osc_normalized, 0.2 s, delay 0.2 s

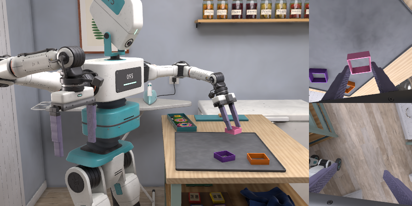R 308 -522 1096, 0 0 -100, 0 -100 0, 128. L 521 366 957, 43 -16 -89, 36 93 0, 58. Base. Camera 975 -1213 1418, -49 85 -21, 87 50 -1

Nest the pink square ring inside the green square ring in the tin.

[0.000, 0.000, 0.000, 0.000, 0.000, 0.000, -1.00, -0.293, 0.191, -0.002, -0.003, 0.008, -0.092, 0.15, 0.000, 0.000, 0.000]
